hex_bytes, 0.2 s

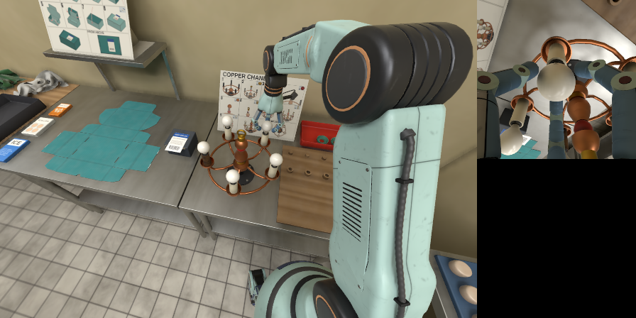R 114 485 518, 0 100 0, -18 0 -98, 48, tips 0 -32 147, 28 16 147, -28 16 146. Base. Head -4 54. Camera 1547, 0 81 59, 100 0 0

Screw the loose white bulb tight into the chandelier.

7FB8028007FC800751BBA800800800800800800800800800800800800800800
